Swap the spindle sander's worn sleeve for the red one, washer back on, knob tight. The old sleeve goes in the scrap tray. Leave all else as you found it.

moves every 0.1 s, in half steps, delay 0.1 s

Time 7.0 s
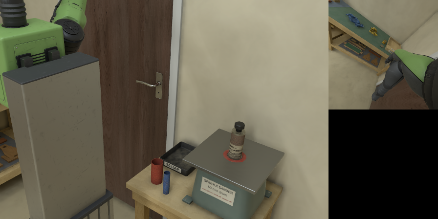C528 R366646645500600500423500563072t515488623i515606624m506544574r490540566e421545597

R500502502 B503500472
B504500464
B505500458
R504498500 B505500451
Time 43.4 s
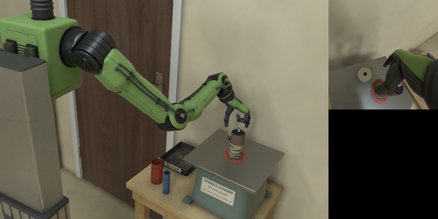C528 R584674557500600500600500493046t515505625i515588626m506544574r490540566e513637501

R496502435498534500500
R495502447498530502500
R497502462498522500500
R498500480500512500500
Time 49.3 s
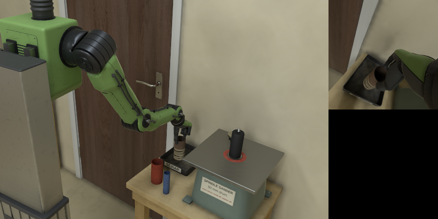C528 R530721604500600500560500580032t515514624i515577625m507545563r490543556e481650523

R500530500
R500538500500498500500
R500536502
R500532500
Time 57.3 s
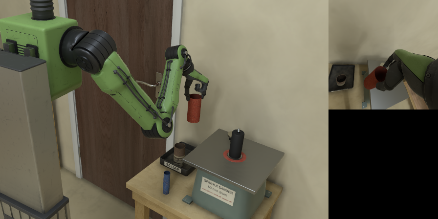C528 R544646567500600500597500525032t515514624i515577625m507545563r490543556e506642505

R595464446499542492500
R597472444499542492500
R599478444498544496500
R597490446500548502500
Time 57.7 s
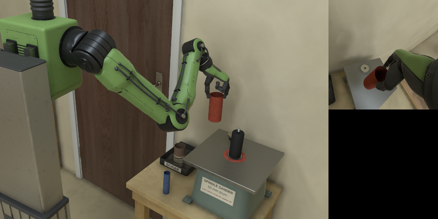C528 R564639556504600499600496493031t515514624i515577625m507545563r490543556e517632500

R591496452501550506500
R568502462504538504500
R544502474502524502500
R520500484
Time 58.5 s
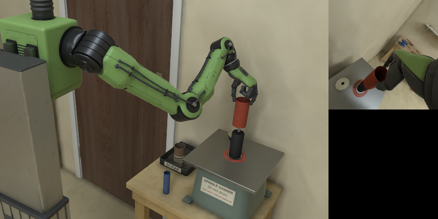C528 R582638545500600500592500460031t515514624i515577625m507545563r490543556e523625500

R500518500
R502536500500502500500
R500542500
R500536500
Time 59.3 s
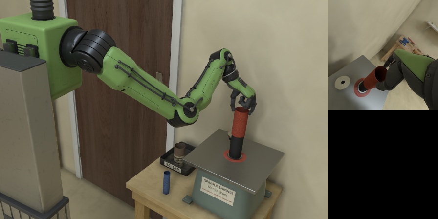C528 R583651545500600500592500460031t515514624i515577625m507545563r490543556e520630498

R498568502500494500500
R498570500500492500500
R500566500500490500500
R500560500500490500500
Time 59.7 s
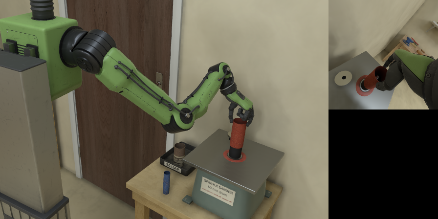C528 R583666545500600500594500465031t515514624i515577625m507545563r490543556e516635495

R500546502502492498500
R498534502502494498500
R498516502500496500500
R498506500
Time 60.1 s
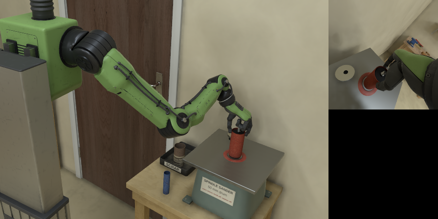C528 R583674545500600500596500470032t515514624i515577625m507545563r490543556e514637494

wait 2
R500498500t501509499i501491499
Rt500501500i500499500
Rt500499500i500501500
R500498504500498500500t500498500i500502500
R502498522500488500500t500497500i500503500
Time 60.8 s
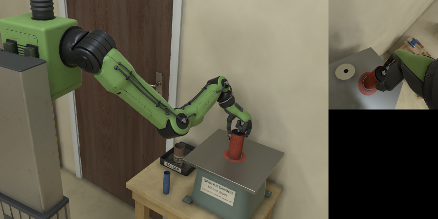C528 R583675545500600500596500471035t515512624i515579626m507545563r490543556e514637494

R502500544500474500500t500493500i500508500m500499503r500499502
R504500565500464500500t500490500i500512500m500499506r500499505
R505500577500460500500t500493500i500509500m500500506r500499505
R507500583500462500500m500500506r500499506
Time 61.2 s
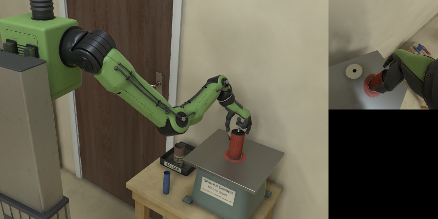C528 R584674555500600500599500490048t515504624i515590626m507544567r490542559e513636501

R505510581502464500500m500500505r500499505
R504534565502468498500m500500504r500499504
R502558542500474498500
R500560518500484500500r500500501
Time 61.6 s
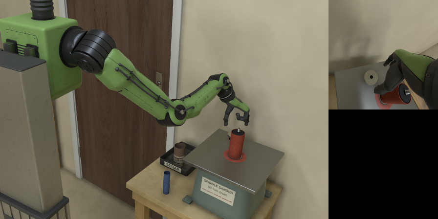C528 R585679570500600500599500515050t515502624i515592626m507544573r490540565e511635511

R500546504m500500501r500500501
R500524498502498498500
hold
hold
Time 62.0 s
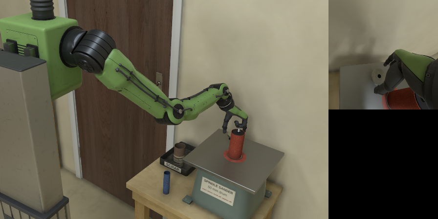C528 R585687571500600500598500520050t515502624i515592626m507544574r490540566e510636512

hold
R500516500500498500500t500504500i500497500
R500530500500496500500t500505500i500496500
R500526500t500505500
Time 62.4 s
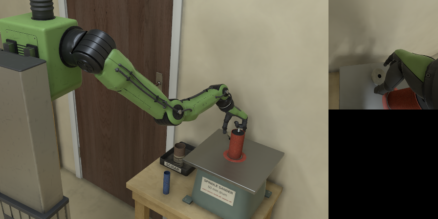C528 R585689571500600500598500521048t515504624i515590626m507544574r490540566e510636512

Rt500505500i500496500
Rt500504500i500496500
Rt500504500
Rt500504500i500496500
Rt500504500i500496500
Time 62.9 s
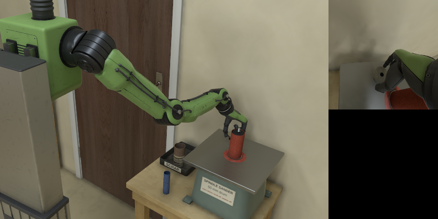C528 R586691571500600500598500522036t515512624i515583626m507544574r490540566e510636512

Rt500503500i500496500
Rt500503500i500496500
Rt500503500i500495500
Rt500504500i500495500
Rt500501500i500498500
Rt501506499i501493499m500500498r500500499
Rt501511498i501488498m500500497r500500497
R498496500t501513498i501487498m500500497
R498480502500502500500t501514498i501486498m500500497r500500497
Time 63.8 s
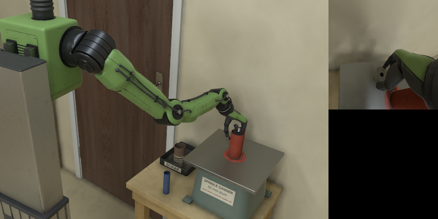C528 R586691571500600500598500522030t515515624i515577625m507544572r490540564e510636512

R500458502500506500500m500500497r500500497
R502430502500508500500m500500497
R500410498500512500500m500500497r500500497
R499400490500516500500
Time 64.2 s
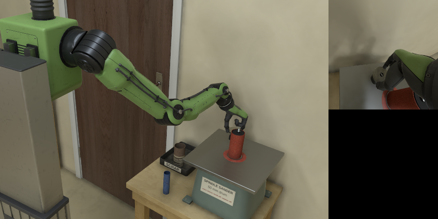C528 R586681571500600500598500518030t515515624i515577625m507544568r490540561e512635511

R496408476500520500500m500500497r500501497
R495436445500530502500
R491468417500542502500t500514498m500500497r500501498
R490490405500548502500
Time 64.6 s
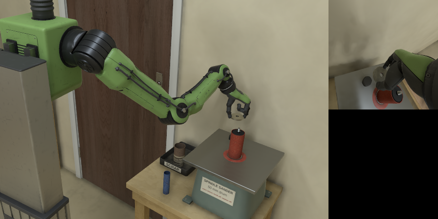C528 R585665564500600500600500499030t515516624i515577625m507544565r490541557e515634504

R492498409500548500500
R494502431498538500500m500501499r500501499
R496502455498526502500
R498500480498514502500
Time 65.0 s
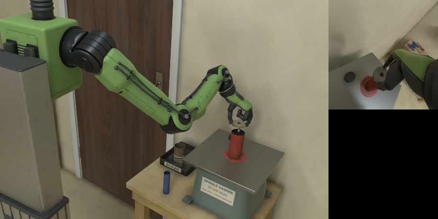C528 R583665547500600500595500470030t515516624i515577625m507545563r490542556e516634496

hold
R498498498
hold
R498502498
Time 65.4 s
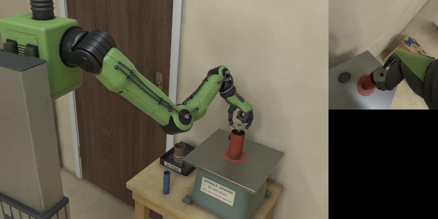C528 R583665546500600500594500466030t515516624i515577625m507545563r490543556e516634495

R500514498500498500500
R502526498500496500500
R502530500500496500500
R500528500500496500500
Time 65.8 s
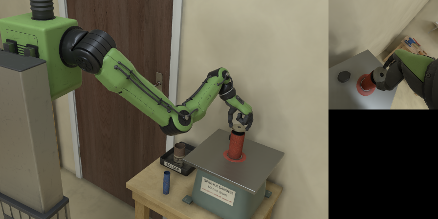C528 R583668545500600500594500467030t515516624i515577625m507545563r490543556e515635495

R498516500
R498506500
hold
hold
Rt501507499i501493499
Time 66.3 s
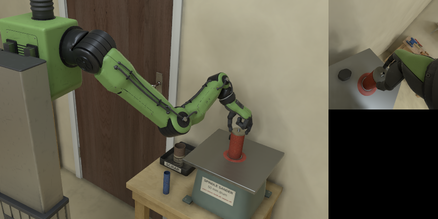C528 R583671545500600500595500469032t515514624i515578625m507545563r490543556e515636494

R500498500t499500500i500499500
Rt500498500i500501500
R500498504500498500500t500497500i500503500
R500500518500488500500t500497500i500504500
R501500538500476498500t500493500i500508500m500499503r500499502
R503500556500468500500m500499507r500499505
R504500569500464500500m500498507r500498507
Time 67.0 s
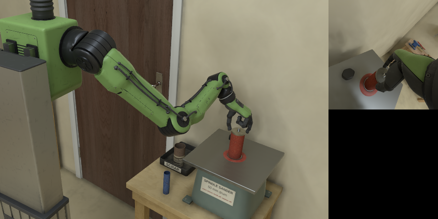C528 R583671550500600500598500480040t515509624i515585626m507544565r490542557e514636498

R505498577500462500500m500500506r500498506
R506504575500464498500m500500505r500499505
R504524569502468500500
R501548556502472500500
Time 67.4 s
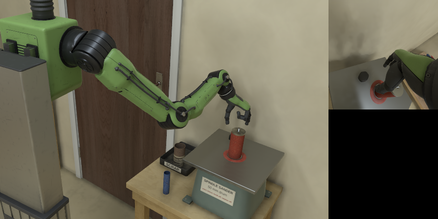C528 R585672565500600499600500506044t515506624i515587625m507543573r490540565e513635508

R501568532500480500500
R501574510500486498500
R500562498502492498500
R500542496502496498500
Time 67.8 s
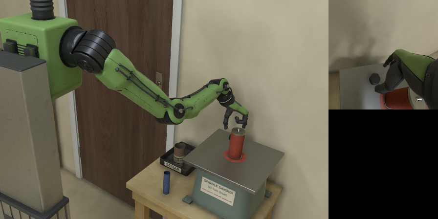C528 R585686571500600499598500520044t515506624i515587625m507544574r490540566e510636511

R500520498500498500500
hold
hold
hold
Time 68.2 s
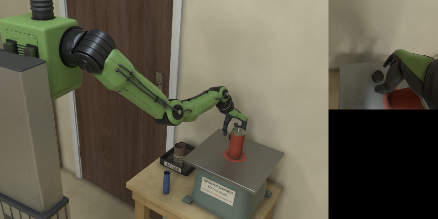C528 R585689571500600500598500521044t515506624i515587625m507544574r490540566e510636512

R500512500500498500500t500505500i500496500
R500522500t500506500i500495500
R500526502500496500500i500495500
R500522502t500505500i500495500
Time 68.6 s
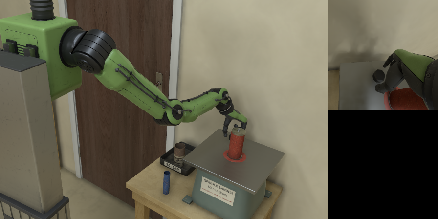C528 R585692571500600500598500522038t515510624i515583625m507544574r490540566e510636513

R498514502i500495500
R498504500t500504500i500495500
Rt500503500i500495500
Rt500504500i500495500
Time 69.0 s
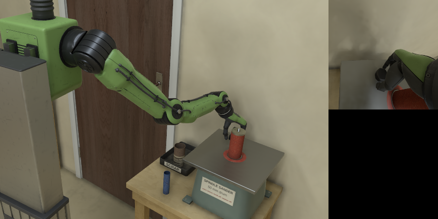C528 R585695571500600500597500523030t515515624i515577625m507544574r490540566e510636513

Rt500504500i500495500
Rt501504500i500495500
Rt500504500i500495500
Rt500502500i500497499
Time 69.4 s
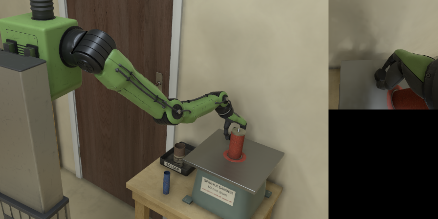C528 R585695571500600500597500523024t515518624i515572626m507544574r490540566e510636513

Rt501508499i501492498m500500498r500500499
Rt501513498i502487497m500500497r500500497
Rt501515497i502486497m500500497
R500496500t501515497m500500497r500500497
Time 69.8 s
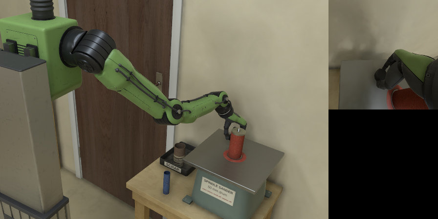C528 R585695571500600500597500523023t515519624i516571625m507544572r490540564e510636513

R500480500500502500500i501486497m500500497r500500497
R500460502500504500500m500500497
R500436502500508500500m500500497r500500497
R500416500500512500500
